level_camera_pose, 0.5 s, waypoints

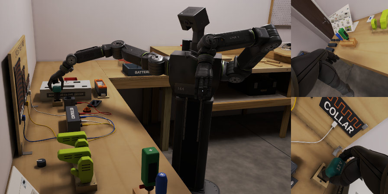R -526 520 1726, 0 100 0, -96 0 -29, 45, tips 13 10 105, 19 67 105, 5 67 105, -8 36 47, -18 35 43. L 217 325 1084, 0 100 0, 24 0 97, 81, tips 13 10 103, 18 -89 104, 3 -90 105, -11 -90 102, -24 -88 86. Base. Camera 628, 1 31 95, 100 -3 0
R368630681500600500404500471045t500500500i500500500m500500500r500500500l500500500 L554581521500600500524500597081t500500500i500500500m500500500r500500500l500500500 B500500500

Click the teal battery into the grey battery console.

R369618681501600501400501509030t504543484i498476494m500476492
